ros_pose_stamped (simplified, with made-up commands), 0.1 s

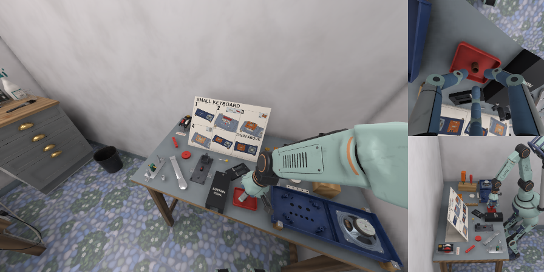R 332 31 59, 16 8 -98, 30 95 12, 35, tips 0 -25 147, 22 13 147, -22 13 147. Base. Camera 59 210 617, 75 0 -66, 0 -100 0
pose: {position: {x: 0.3319, y: 0.0314, z: 0.0586}, orientation: {x: 0.154, y: 0.984, z: 0.051, w: 0.073}}
gripper: {position: 0.0349}
thumb: {thumb_x: 0.0000, thumb_y: -0.0255, thumb_z: 0.1470}
index: {index_x: 0.0222, index_y: 0.0126, index_z: 0.1465}
middle: {middle_x: -0.0220, middle_y: 0.0126, middle_z: 0.1467}
base: {forward: 0.0000, left: 0.0000, turn_left: 0.000}

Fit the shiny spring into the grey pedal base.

pose: {position: {x: 0.3381, y: 0.0617, z: 0.0877}, orientation: {x: 0.143, y: 0.985, z: 0.059, w: 0.076}}
gripper: {position: 0.0375}
thumb: {thumb_x: 0.0000, thumb_y: -0.0269, thumb_z: 0.1470}
index: {index_x: 0.0235, index_y: 0.0132, index_z: 0.1465}
middle: {middle_x: -0.0232, middle_y: 0.0139, middle_z: 0.1467}
base: {forward: -0.0001, left: 0.0001, turn_left: 0.000}
